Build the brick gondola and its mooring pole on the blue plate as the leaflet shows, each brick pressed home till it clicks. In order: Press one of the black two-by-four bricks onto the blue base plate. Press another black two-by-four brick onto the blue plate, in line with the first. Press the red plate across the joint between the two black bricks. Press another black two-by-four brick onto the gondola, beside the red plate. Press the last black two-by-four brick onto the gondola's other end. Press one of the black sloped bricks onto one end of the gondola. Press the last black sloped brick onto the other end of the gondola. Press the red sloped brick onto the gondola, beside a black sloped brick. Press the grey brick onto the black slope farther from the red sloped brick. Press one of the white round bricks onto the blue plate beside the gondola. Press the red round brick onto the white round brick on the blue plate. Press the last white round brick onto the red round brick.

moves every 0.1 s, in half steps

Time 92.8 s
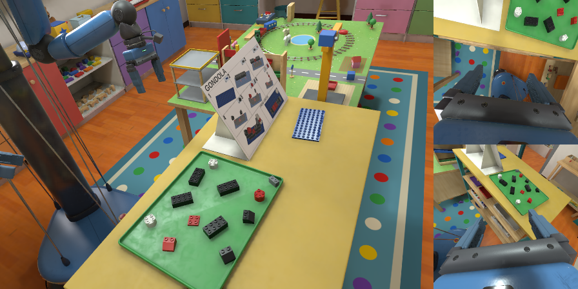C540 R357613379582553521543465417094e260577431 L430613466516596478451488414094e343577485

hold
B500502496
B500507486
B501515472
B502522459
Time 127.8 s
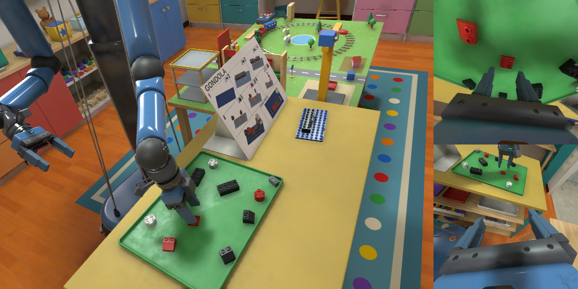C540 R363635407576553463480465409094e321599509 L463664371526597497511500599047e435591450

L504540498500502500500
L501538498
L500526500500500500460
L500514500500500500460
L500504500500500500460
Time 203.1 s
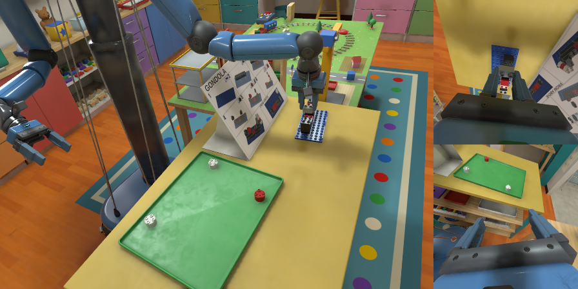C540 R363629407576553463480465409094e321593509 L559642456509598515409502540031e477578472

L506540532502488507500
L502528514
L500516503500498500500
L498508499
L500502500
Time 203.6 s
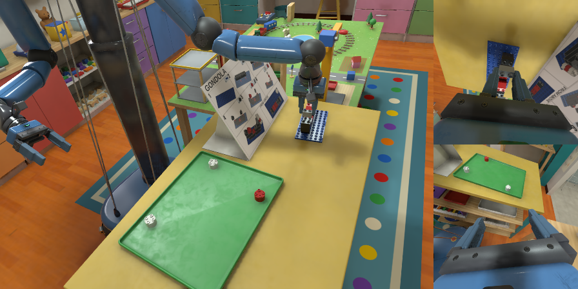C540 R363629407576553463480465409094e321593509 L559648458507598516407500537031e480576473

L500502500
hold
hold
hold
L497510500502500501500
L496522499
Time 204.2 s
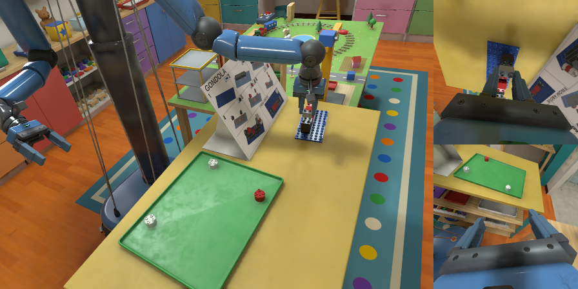C540 R363629407576553463480465409094e321593509 L559649458506598517407500537031e481576472

L498524499
L500518500500502500500
L500512500
L500508500
L498506499
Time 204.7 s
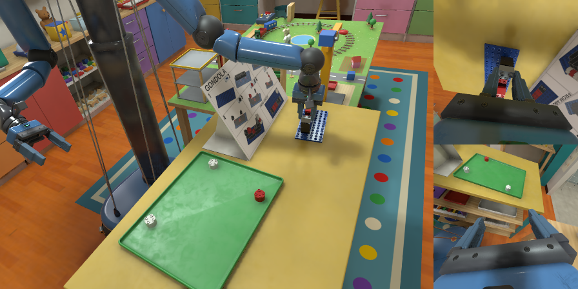C540 R363629407576553463480465409094e321593509 L559654458506598517407499537031e482575472

L497508500
L497514500
L496516502
L496514502
hold
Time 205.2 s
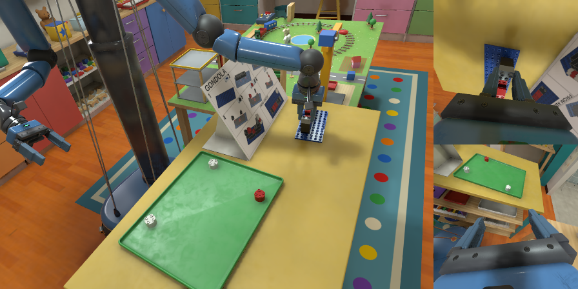C540 R362629408576553463480465409094e321593509 L559654458507598517407500537031e482574472

hold
L497508500
L500502500500500500513
hold
hold
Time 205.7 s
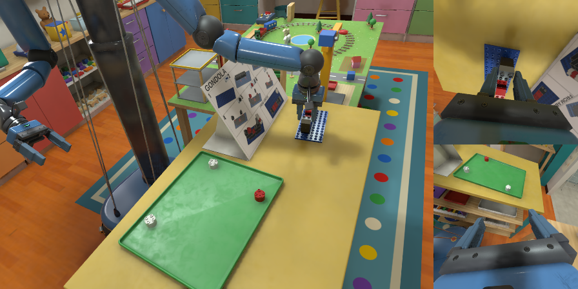C540 R363629407576553463480465409094e321593509 L559655458507598517407500538042e482575472

hold
L497494500
L494474495500502500500
L488452489499508502500
L475436476497520500500
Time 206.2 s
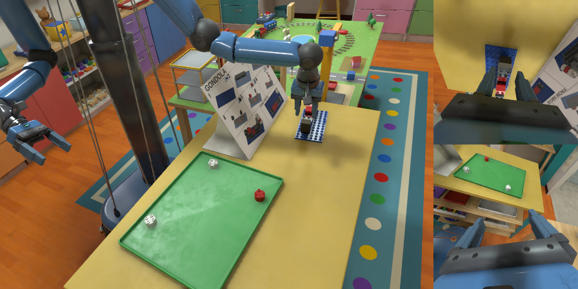C540 R363629407576553463480465409094e321593509 L557647456507598516409500542044e479577472

L461432466497532498504
L451432456498538499500
L445436449498538499500
L439444445501538498500
L436454442501538498500
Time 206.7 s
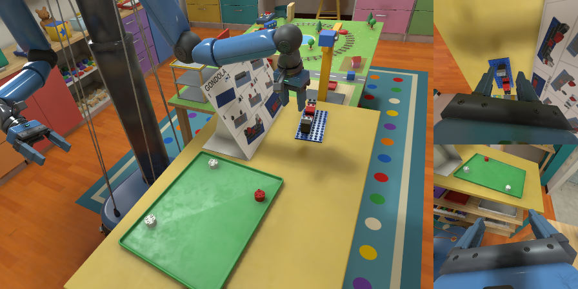C540 R363629407576553463480465409094e321593509 L544631445514598511427502568048e465585472

L435464444498538499500
L434474448498538499500
L431484449498538496500
L428490446498538493500
L425496444497536490500
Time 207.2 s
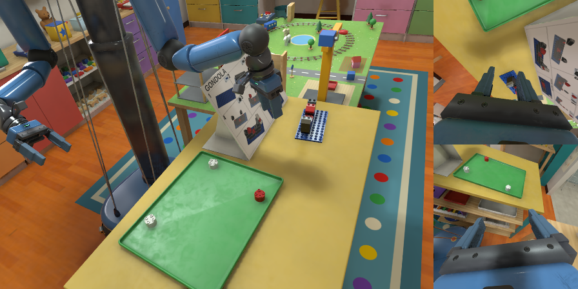C540 R363629407576553463480465409094e321593509 L523625428522598503460506591048e451590473

L423500443497536490500
L420508443494534491500
L417516443493534492500
L416520445492536497500
L418522449493536500500
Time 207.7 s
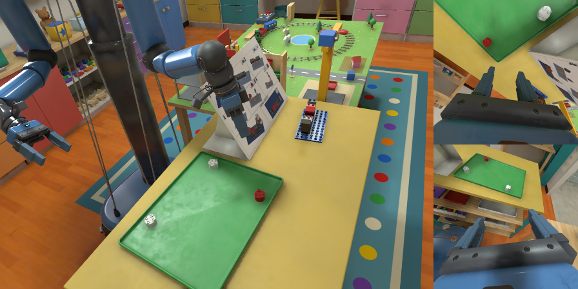C540 R363629407576553463480465409094e321593509 L500628412527596489493513599048e437593478

L420522450494538501500
L420520450496538502500
L418522449498538503500
L415526449499538504500
L417526451501536506500
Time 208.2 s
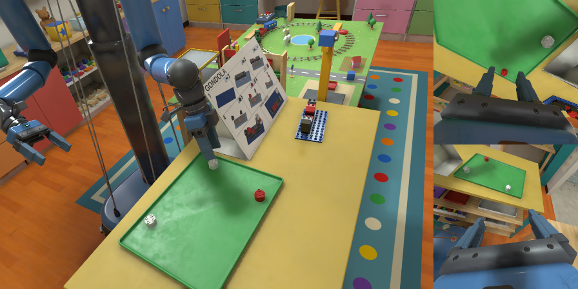C540 R363629407576553463480465409094e321593509 L477635398519596479528515595048e432594482

L420526453504534505500
L422528457507534500500
L422530457508536499500
L421532456508536496500
L419536455508536496500
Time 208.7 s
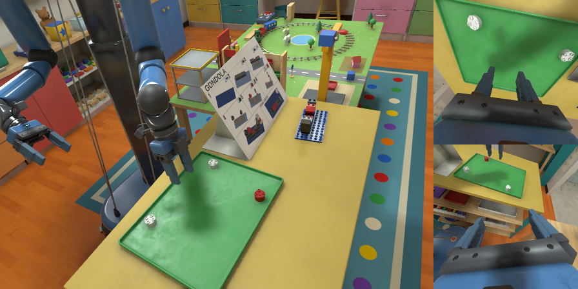C540 R363629407576553463480465409094e321593509 L455643386514597480559508581048e431593476

L418540456508536499500
L418542456508536499500
L418546456508536499500
L424548458507536498500
L441542469506528499500
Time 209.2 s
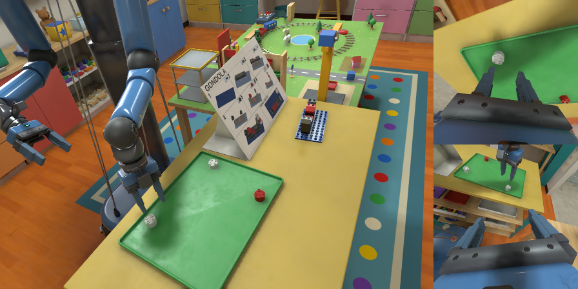C540 R363629407576553463480465409094e321593509 L433656374510598485583500556048e428591464

L460536480504520501500
L480528490
L496520499500502500500
L502512501
hold
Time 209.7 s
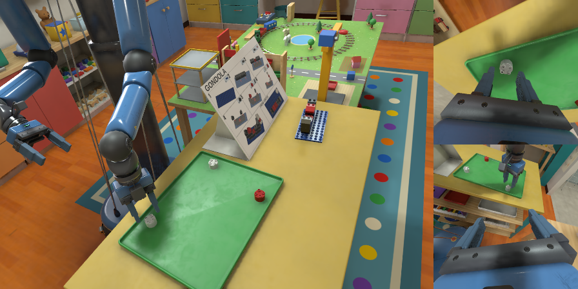C540 R363629407576553463480465409094e321593509 L429662372509599486586499551048e427589459

hold
hold
L501520498
L504540495500502500500
L504538498
L502526501500500500460
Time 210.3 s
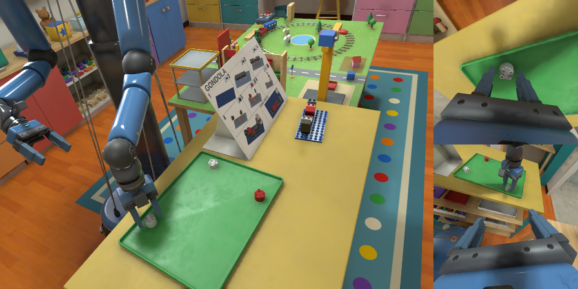C540 R363629407576553463480465409094e321593509 L430669372509599486586499550048e427588457

L500514500500500500460
L500504500500500500460
L500500500500500500460
L500500500500500500469
hold
hold
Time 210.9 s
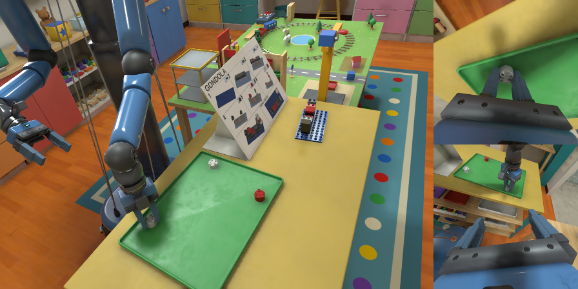C540 R363629407576553463480465409094e321593509 L430671372509599486586499550030e427588456

L500496500
L502490501
L511472506500498500500
L526454512500496500500
L549442521497494500500
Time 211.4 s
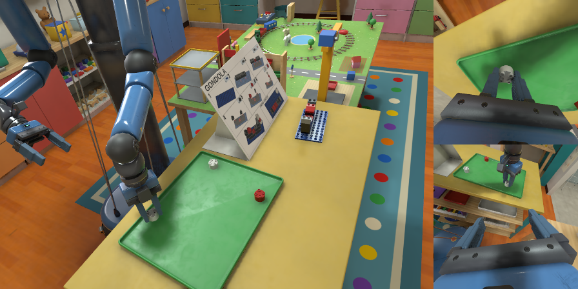C540 R363629407576553463480465409094e321593509 L434663373509598485585500552030e428589459

L567438530496492499500
L578440536496488499500
L584444538496488499500
L586448539496488499500
L587452540497488498500
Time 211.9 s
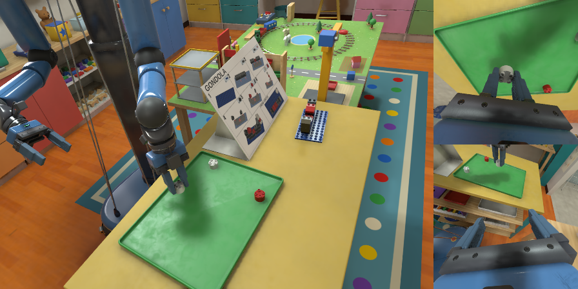C540 R363629407576553463480465409094e321593509 L456647383511598481579503561030e432592471

L590454540497488498500
L590456540496486499500
L592460541496486499500
L591464543497488498500
L592464544495488496500
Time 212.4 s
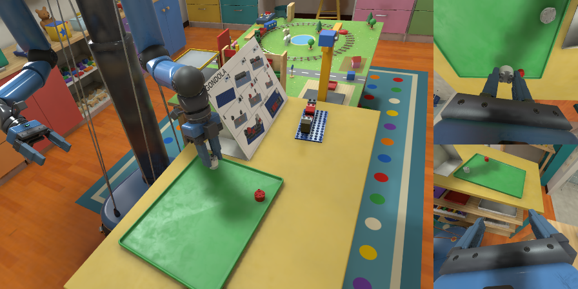C540 R363629407576553463480465409094e321593509 L482636395514597479571505570030e435593476

L593466542494488498500
L594470545495488494500
L595472546498488489500
L594474548504488491500
L594476548508488493500
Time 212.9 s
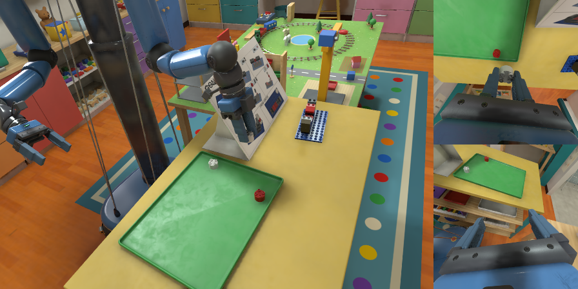C540 R363629408576553463480465409094e321593509 L508627408522595479563502577030e440592476

L596478549510488497500
L593480549510488500500
L593492552509488504500
L589506554508490509500
L587516557506490509500
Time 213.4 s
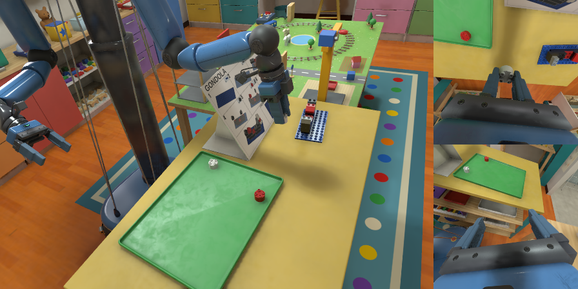C540 R363629407576553463480465409094e321593509 L534626422520597489555498584030e455588471

L583526559504488505500
L580534560502488504500
L576540559500488503500
L574546558500488503500
L574550558500488500500
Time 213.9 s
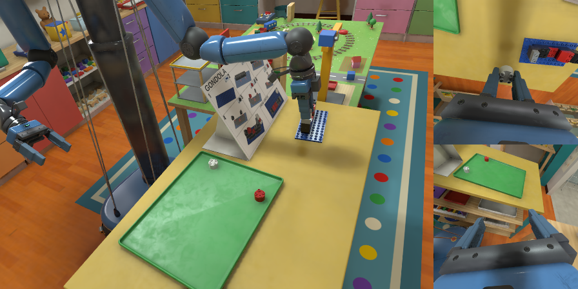C540 R363629407576553463480465409094e321593509 L556637439516598493545499589030e470582472

L570554557500488500500
L565556553500488500500
L550550540500492500500
L531542526500494500500
L513530512
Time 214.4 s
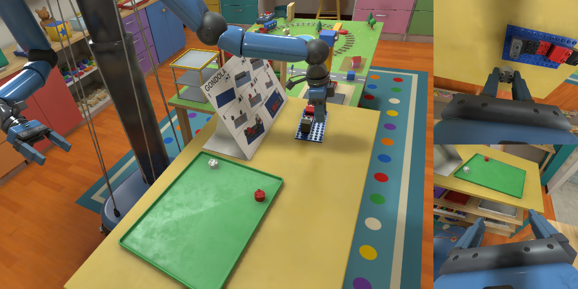C540 R363629408576553463480465409094e321593509 L569651450516599494537500593030e485573474

L503516502
L498508499
L498502499
hold
hold
R500500500 L500500500
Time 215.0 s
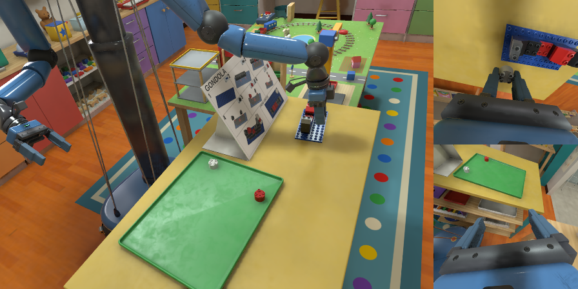C540 R363629407576553463480465409094e321593509 L569652450516598494537500593030e486572474

R500510500e500510500 L500510500e500510500
R500526500e500526500 L500526500e500526500
R500538500e500538500 L500538500e500538500
R500542500e500542500 L500542500e500540500
R500538500e500540500 L500538500e498542499
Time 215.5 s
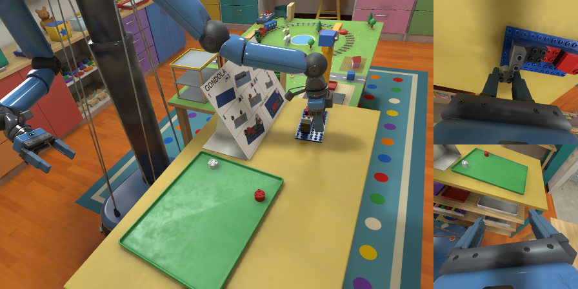C540 R363638407576553463480465409094e321600509 L569661450516598494537500593030e486579474

R500524500e500530500 L500524500e497532500
hold
hold
hold
hold
hold
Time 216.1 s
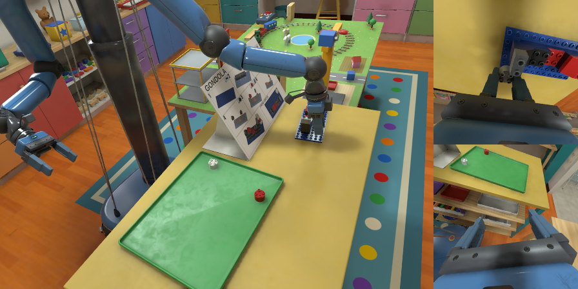C540 R363640407576553463480465409094e321604509 L569663450516598494537500593030e486583474

L500516500500502500500
L500528500
L500526500
L500518500
L499512502
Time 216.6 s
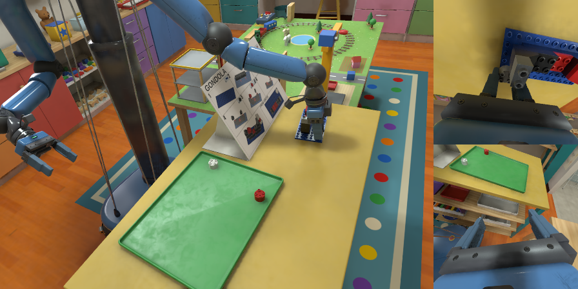C540 R363640407576553463480465409094e321604509 L569668450516599494538500592030e488581473

L500508500
L499510502502500501500
L497514500
L494522501500500503500
L493526502
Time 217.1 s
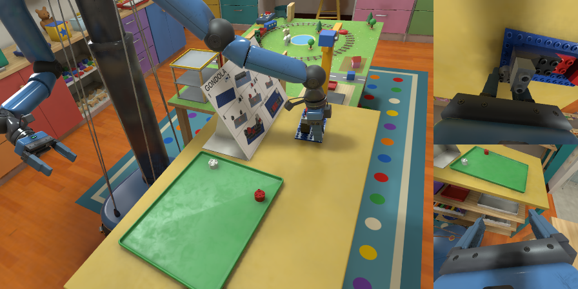C540 R362640408576553463480465409094e321604509 L569670450516599494538499592031e491578472

R503500500 L493524502
hold
hold
hold
L497514500
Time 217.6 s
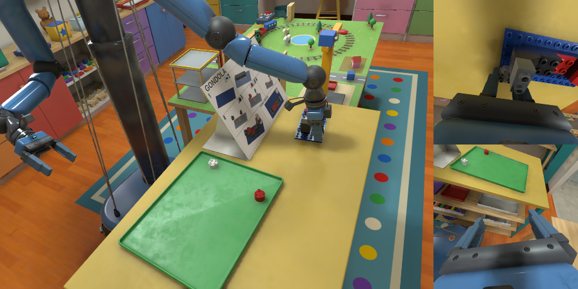C540 R362640408576553463480465409094e321604509 L569670450516599494538500592030e492577472

L500504500500500500513
L500502500
hold
hold
hold
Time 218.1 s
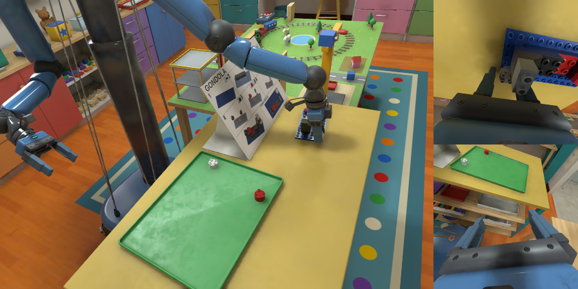C540 R363640407576553463480465409094e321604509 L570671450516599494538499593043e490579473

hold
hold
hold
R500496500 L501496498e500494500
R500484500e500482500 L500484500e500484500
R500470500e500470500 L500470500e500470500
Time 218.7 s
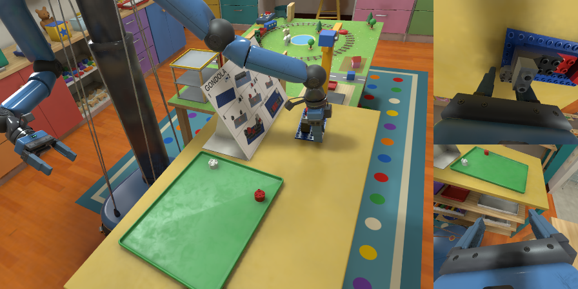C540 R363639407576553463480465409094e321603509 L569669450516599494538499592043e490578473

R499468502e500466500 L500466500e500466500
R499478502e500474500 L500476500e500474500
Le500490500
L500500500
hold
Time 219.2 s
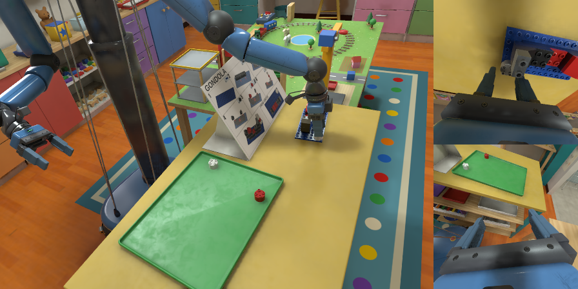C540 R363634408576553463480465409094e321598509 L569664450516599494538500592043e490573473

hold
hold
L494476491500498500500
L490454477498496499500
L481444456498490496500
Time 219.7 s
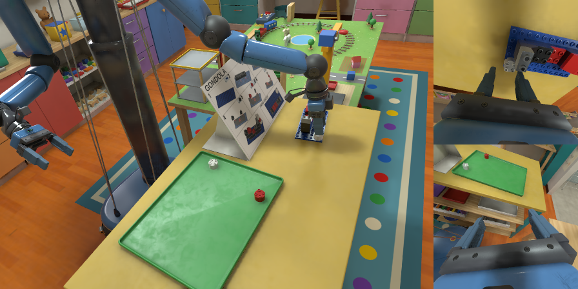C540 R363634408576553463480465409094e321598509 L569659448517598494537500593043e486576473

L473438435498484493497
L467444420497480490500
L461454416496478492500
L456462415496478492500
L453466415496478492500
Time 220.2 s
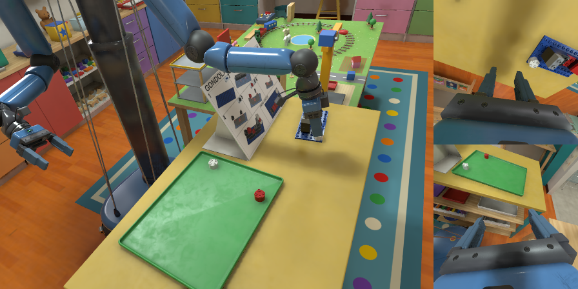C540 R363634407576553463480465409094e321598509 L559645427525597495519500598040e473584466

L448474416499478492500
L444482418503480492500
L437488423506480495500
L431494429507480498500
L423504435506478499500
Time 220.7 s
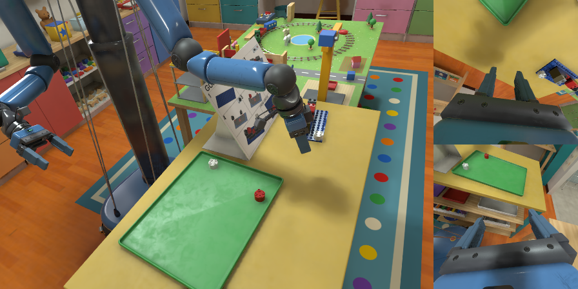C540 R363634408576553463480465409094e321598509 L544640407532595503500497600040e465584456

L419514442506478499500
L417528451502478497500
L417538458498478496500
L417552468494480498500
L426556475492482497500
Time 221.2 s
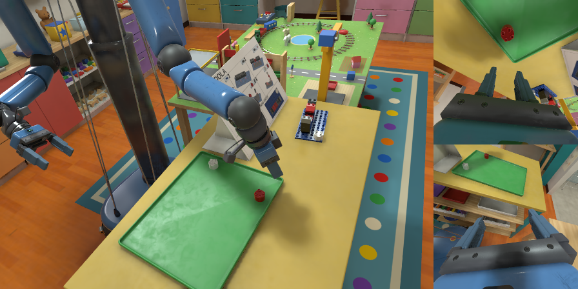C540 R363634407576553463480465409094e321598509 L519649392532594511477496597040e455586450

L444554485494484498500
L464544491494490498500
L485532496496496499500
L496524499
L500512500
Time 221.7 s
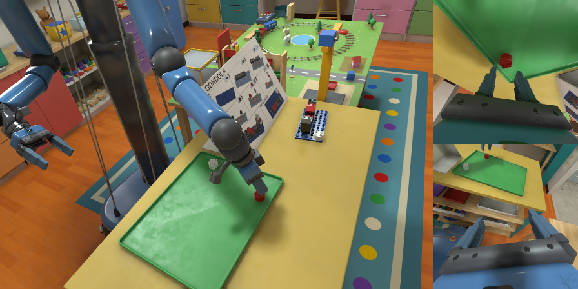C540 R363634408576553463480465409094e321598509 L511661389533594511469500595040e452587450

hold
hold
hold
hold
L503522500
L505542496
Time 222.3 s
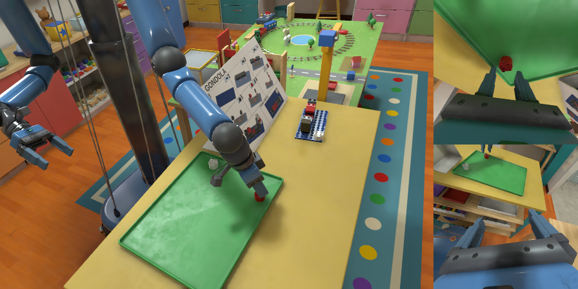C540 R363634408576553463480465409094e321598509 L511664389533594510469500595040e452586449

L505538496
L501526498500500500460
L500514500
hold
hold
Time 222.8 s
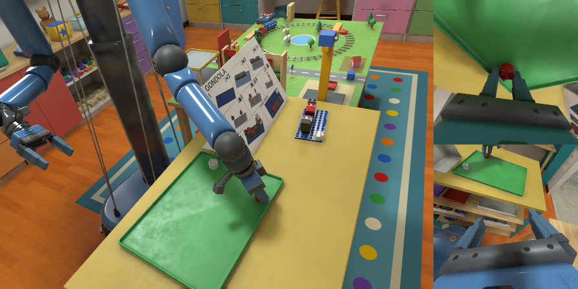C540 R363634407576553463480465409094e321598509 L512669389533594511469500595031e454584446

hold
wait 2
L500496500
L500490500
L507472500502504501500
L518454503503508502500
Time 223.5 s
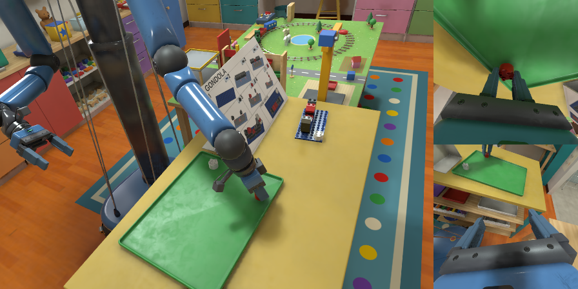C540 R363634407576553463480465409094e321598509 L512666389533594510471500596031e454584447

L535444506505516504500
L552438507506526505500
L564440511506530505500
L570446517504532505500
L572454527502534504500
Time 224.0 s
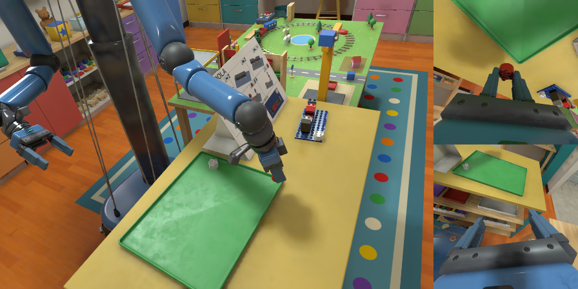C540 R363634407576553463480465409094e321598509 L527651391531595507494495600031e460584450

L575460533499534502500
L575468543494532501500
L573476552492532501500
L567486557490532500500
L560492560490532500500
